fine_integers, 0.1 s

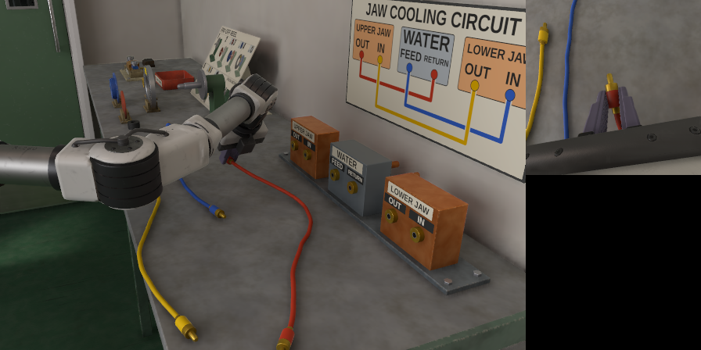R 756 303 925, -25 55 -80, 92 40 -1, 16. Base. Camera 693 -759 1334, 12 91 -39, 99 -14 -1
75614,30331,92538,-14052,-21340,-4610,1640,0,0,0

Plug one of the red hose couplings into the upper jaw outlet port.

76361,30676,93438,-15893,-20260,-5236,0,5,3,-1
